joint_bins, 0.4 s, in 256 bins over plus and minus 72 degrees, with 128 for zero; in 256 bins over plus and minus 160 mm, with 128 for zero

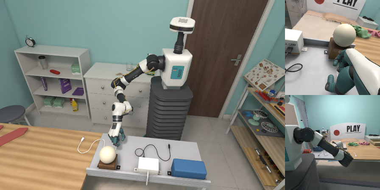R joints -12 51 114 29 -49 62, 456 -403 59, 24 31 -92, 87 -49 6, 15, tips 17 26 107, 17 68 108, 7 43 74, -10 41 66, -22 39 60. Torso joints 338. Base. Camera 1101 -354 842, -84 8 -54, 6 100 6

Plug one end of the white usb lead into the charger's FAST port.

135 142 113 195 136 50 39 128 128 128 128 128 128 128 128 128 128 128 128 128 128 128 128 128 128 128
